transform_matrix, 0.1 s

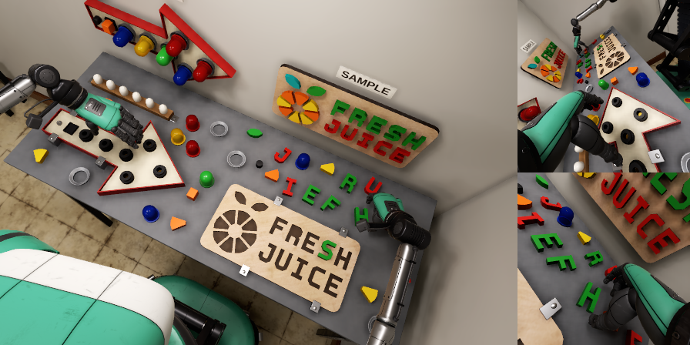R 583 -370 42, 0 0 -100, 93 37 0, 45, tips 15 6 124, 15 88 126, 6 44 74, -10 40 66, -21 39 59. L 424 346 146, 1 -1 -100, -17 99 -1, 96, tips 15 12 123, 21 -106 124, 4 -106 125, -13 -107 122, -28 -104 102. Base. Camera 158 -150 960, 39 12 -91, 43 -90 7
right matrix: -0.366 0.931 0.003 0.583 0.931 0.366 0.002 -0.370 0.000 0.003 -1.000 0.042; gripper: 0.045; thumb: 0.015 0.006 0.124; index: 0.015 0.088 0.126; middle: 0.006 0.044 0.074; ring: -0.010 0.040 0.066; little: -0.021 0.039 0.059
left matrix: -0.985 -0.171 0.013 0.424 -0.172 0.985 -0.009 0.346 -0.012 -0.011 -1.000 0.146; gripper: 0.096; thumb: 0.015 0.012 0.123; index: 0.021 -0.106 0.124; middle: 0.004 -0.106 0.125; ring: -0.013 -0.107 0.122; little: -0.028 -0.104 0.102
base: 0.000 0.000 0.000

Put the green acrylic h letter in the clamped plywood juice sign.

right matrix: -0.366 0.931 0.007 0.582 0.931 0.366 0.009 -0.369 0.006 0.010 -1.000 0.035; index: 0.015 0.089 0.125; middle: 0.006 0.044 0.073; ring: -0.010 0.040 0.065; little: -0.021 0.039 0.060
